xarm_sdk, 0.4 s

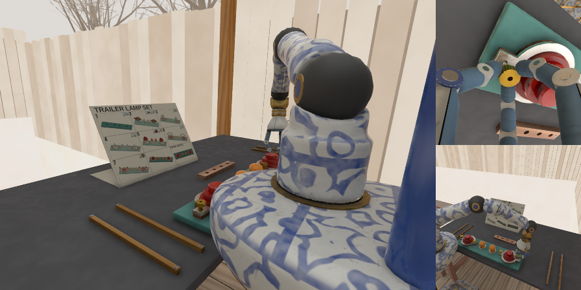R 302 -506 71, -12 18 -98, 1 98 18, 19, tips 0 -17 146, 16 9 146, -16 9 146. Base. Camera 0 419 319, 53 -82 -23, -83 -55 3
arm.set_servo_cartesian([302.0, -505.9, 71.0, 169.5, -6.8, -179.4])
arm.set_gripper_position(116)
arm.move_thumb(0.0, -16.9, 146.0)
arm.move_index(15.6, 8.9, 145.7)
arm.move_middle(-15.9, 8.7, 145.8)
base.move(0.0, 0.0, 0.0)

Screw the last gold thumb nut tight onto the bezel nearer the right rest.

arm.set_servo_cartesian([301.7, -506.6, 61.2, 169.5, -6.8, -179.5])
arm.set_gripper_position(25)
arm.move_thumb(0.0, -10.0, 142.7)
arm.move_index(7.1, 4.1, 141.4)
arm.move_middle(-6.1, 3.0, 140.8)
